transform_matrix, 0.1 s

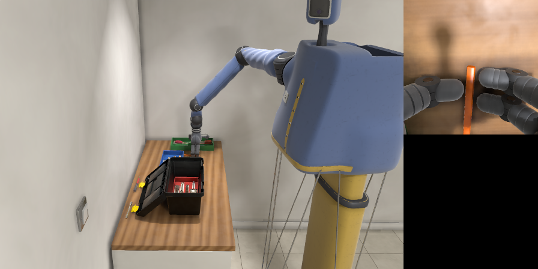R 431 -804 2, 0 1 -100, 25 97 1, 15, tips 0 -19 158, 15 18 159, -15 18 160. Base. Camera 718 1294 1061, -14 -91 -39, -99 15 1
matrix: -0.969 0.248 0.003 0.431 0.248 0.969 0.005 -0.804 -0.001 0.006 -1.000 0.002; gripper: 0.015; thumb: 0.000 -0.019 0.158; index: 0.015 0.018 0.159; middle: -0.015 0.018 0.160
base: 0.000 0.000 0.000

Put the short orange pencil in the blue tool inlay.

matrix: -0.969 0.248 0.002 0.431 0.248 0.969 0.005 -0.804 0.000 0.005 -1.000 0.002; gripper: 0.008; thumb: 0.000 -0.015 0.159; index: 0.015 0.014 0.161; middle: -0.015 0.014 0.161
